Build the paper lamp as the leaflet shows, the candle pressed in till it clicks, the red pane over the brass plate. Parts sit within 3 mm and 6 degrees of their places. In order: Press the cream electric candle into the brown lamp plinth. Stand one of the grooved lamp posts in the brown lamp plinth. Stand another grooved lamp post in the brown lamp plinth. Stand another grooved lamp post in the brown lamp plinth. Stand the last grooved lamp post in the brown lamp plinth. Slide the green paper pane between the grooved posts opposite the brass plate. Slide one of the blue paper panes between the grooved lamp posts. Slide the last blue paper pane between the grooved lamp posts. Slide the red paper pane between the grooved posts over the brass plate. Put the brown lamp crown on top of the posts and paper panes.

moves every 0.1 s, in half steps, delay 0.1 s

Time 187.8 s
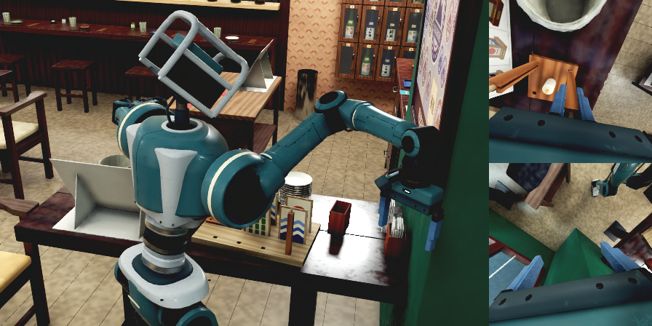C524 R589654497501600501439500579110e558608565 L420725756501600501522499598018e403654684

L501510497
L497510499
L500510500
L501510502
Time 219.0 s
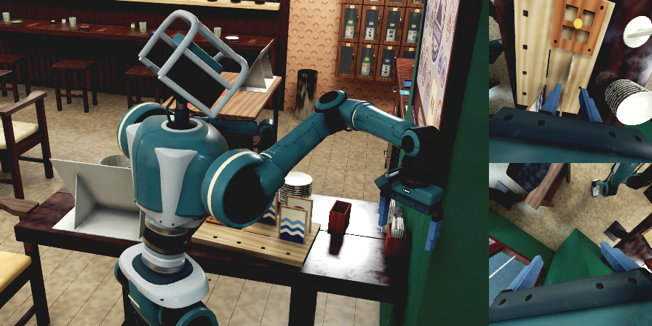C524 R589654497501600501438500579110e558608565 L525721683500600501535499594034e450663686

hold
L498520501
L499544503498500501500
L501562502
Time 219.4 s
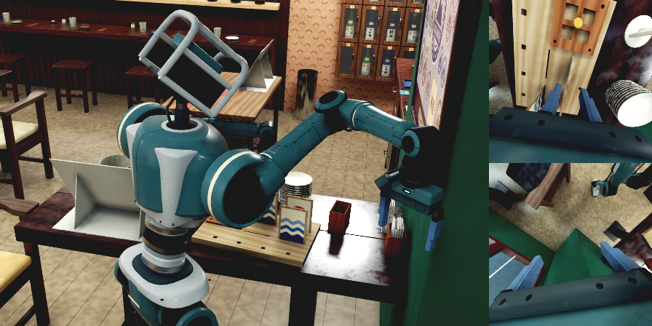C524 R589654497501600501439500579110e558608565 L524724683500600501535499594034e450664686

L500568500
L500560500
L500542500
L500520500
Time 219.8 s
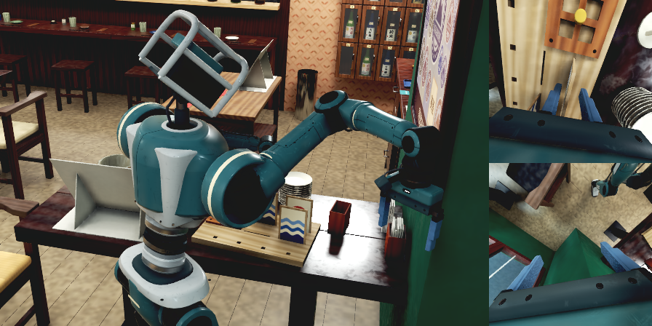C524 R589654497501600501439500579110e558608565 L524739683500600500535500594034e451671683

L500506500
hold
L500500500500500500466
hold
hold
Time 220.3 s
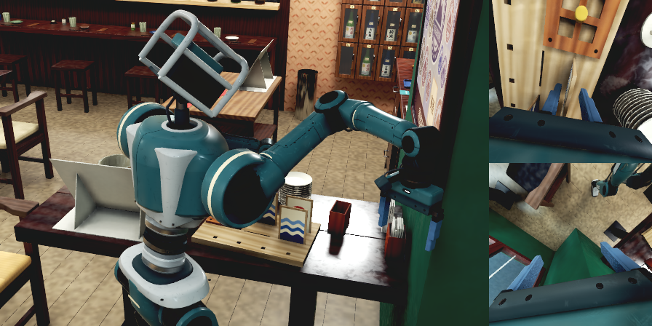C524 R589654497501600501439500579110e558608565 L524739683500600500535500594028e451671683

hold
hold
hold
hold
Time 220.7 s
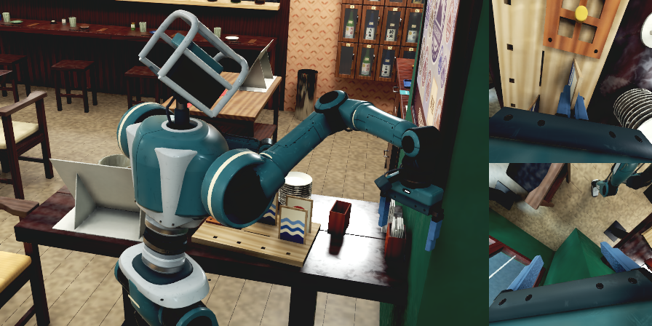C524 R589654497501600501439500579110e558608565 L524739683500600500535500594004e451671683

hold
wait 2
L500476500
L500450500
L500424500
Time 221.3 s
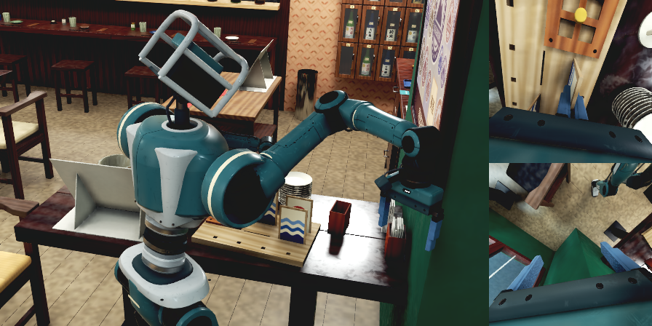C524 R589654497501600501439500579110e558608565 L524734683500600500535500594003e450669684

L500408500e495458515
L499400498e497454514
L499398498e500458511
L500398500e501460508
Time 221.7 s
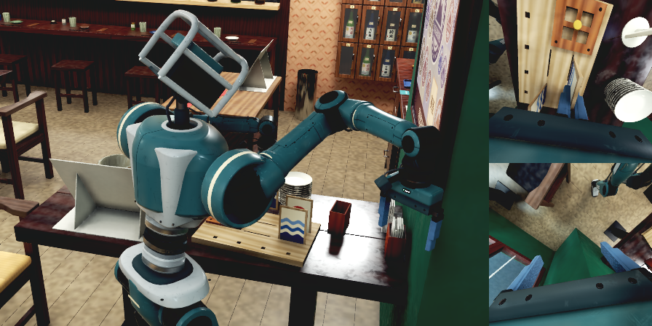C524 R589654497501600501439500579110e558608565 L524715683500600500535500594003e450662686

L498400501498498501500e505458507
L491400504498494501500
L482404509500490500500
L466428522500480500500
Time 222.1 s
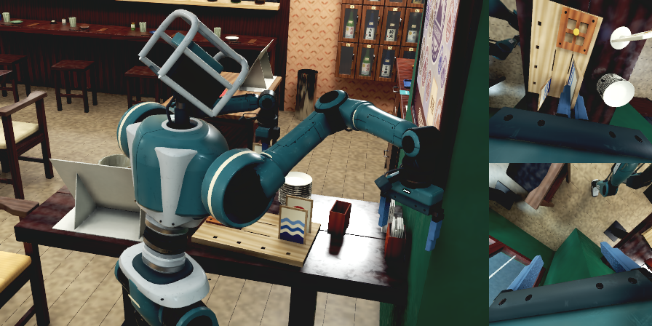C524 R589654497501600501438500579110e558607565 L523690684500600500531500595003e449651688

L451456533500470500500e457474511
L442480539500466500500e440472511
L442496539500464500500
L442500539498464501500
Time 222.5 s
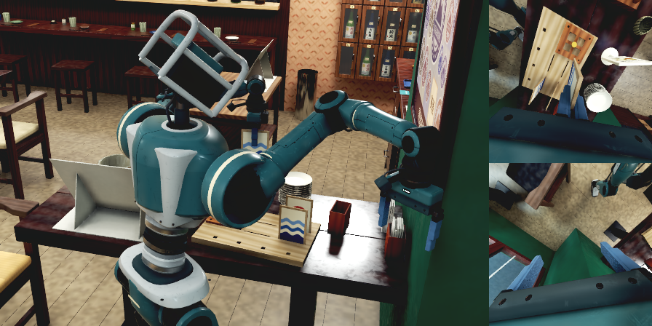C524 R589654497501600501439500579110e558608565 L511684693501600500506500600003e437646691

L444502538498466501500
L442500539500466500500
L442500539500466500500
L442500539500464500500
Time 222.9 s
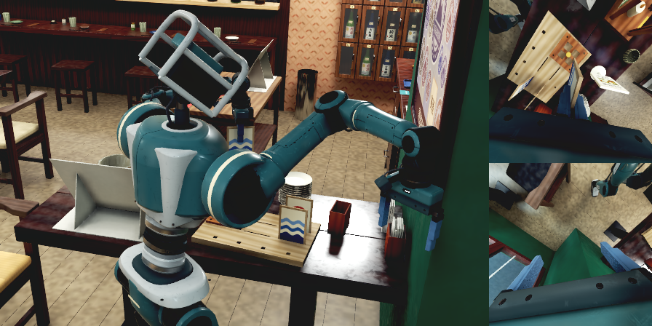C524 R589654497501600501439500579110e558608565 L498684701501600500480500598003e425646691

L442500539501464502500
L442500539501466502500
L442500539500466500500
L442502539500464500500
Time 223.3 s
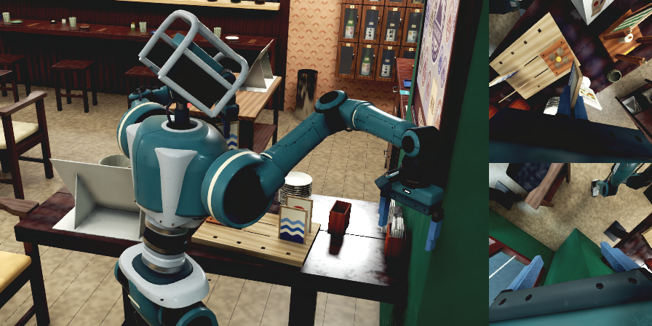C524 R589654497501600501439500579110e558608565 L486684708500600500457500590003e417646689

L442502539500464500500
L442500539500466500500
L443498536500466500500
L442500537500464500500
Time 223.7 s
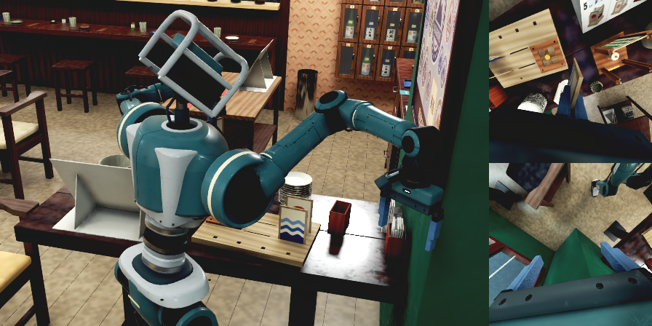C524 R589654497501600501439500579110e558608565 L474684717500600500434500575003e408646687

L442500539500464500500
L442500539500466500500
L444500538500466500500
L442500539500464500500
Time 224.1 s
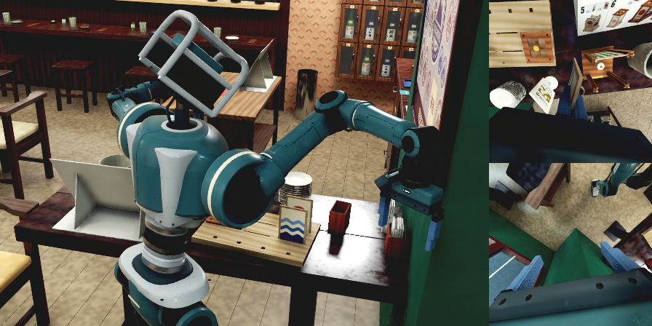C524 R589654497501600501439500579110e558608565 L459684726500600500414500552003e399644684

L444500538500466500500
L445500535500468500500
L448502532501470502500
L462510524501476502500
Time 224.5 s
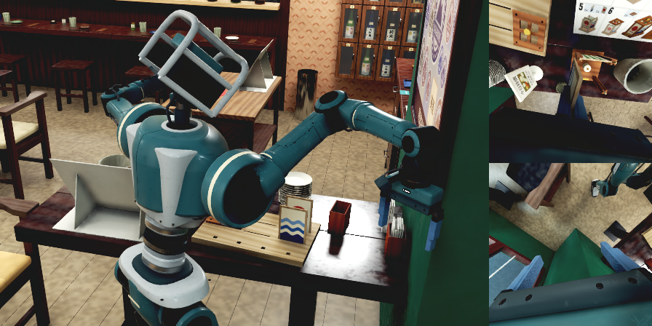C524 R589654497501600501438500579110e558608565 L448684733500600500405500531003e396644682

L480516515500486500500
L492512507
hold
hold
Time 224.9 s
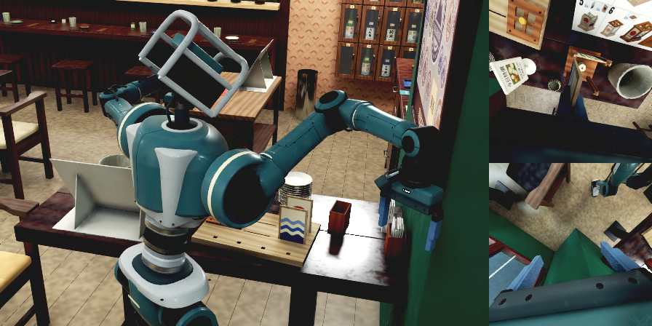C524 R589654497501600501439500579110e558608565 L444687736500600500403500523003e395644681

L499500498
hold
L502504499
L503510501
L503512501
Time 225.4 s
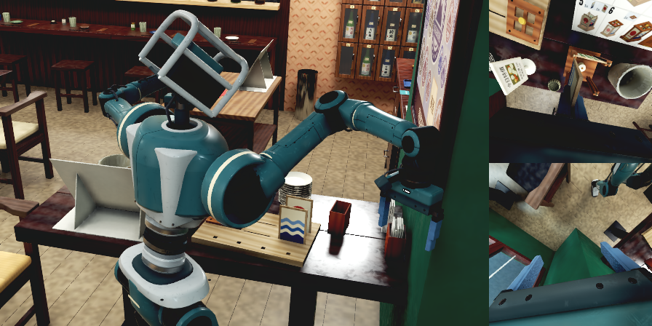C524 R589654497501600501439500579110e558608565 L444687736500600500403500523003e394644681

L502510499
L500510500
L500510500
L500512500
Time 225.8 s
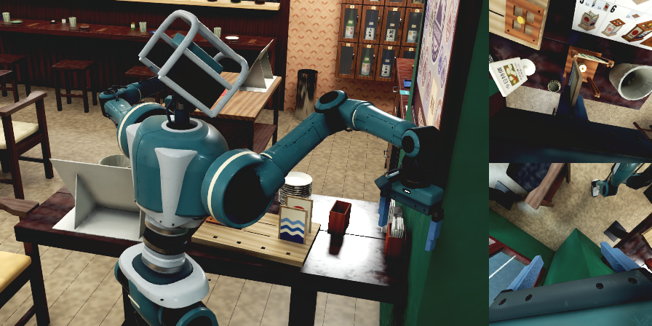C524 R589654497501600501439500579110e558608565 L444690736500600500403500523003e394644681

L500512500
L500510500
L500510500
L500512500
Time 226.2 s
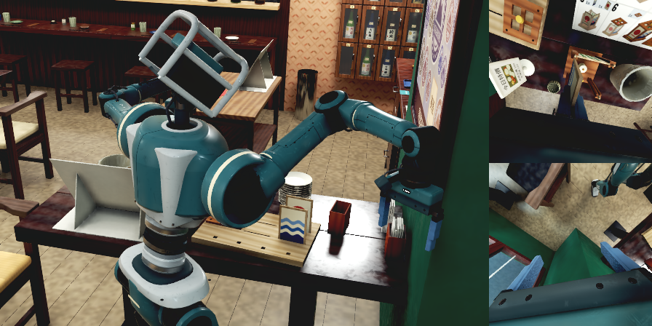C524 R589654497501600501439500579110e558608565 L444692736500600500403500523003e394644681

L500510500
L500506500
hold
hold
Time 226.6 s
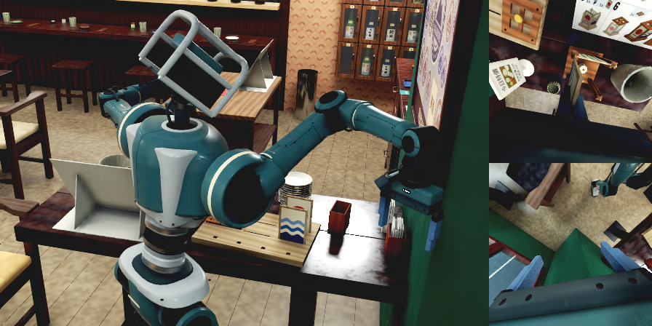C524 R589654497501600501439500579110e558608565 L444694736500600500403500523003e394644681

hold
L500520500
L500542500
L500556500
L500562500
